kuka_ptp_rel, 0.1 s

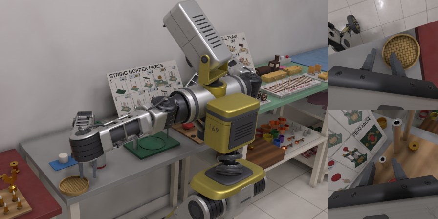R joints 101 26 -126 128 -126 101 151, 400 -203 70, 53 -53 -67, -71 -71 0, 42. L joints 106 99 -120 127 79 -95 0, 233 421 45, -23 13 -97, 50 87 0, 36. Torso joints 325. Base. Camera -841 935 854, 71 -57 -42, -62 -79 3

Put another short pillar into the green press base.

R: PTP_REL {A1 -0.53, A2 0.70, A3 -1.00, A4 -0.90, A5 -1.47, A6 -1.16, A7 -0.57}
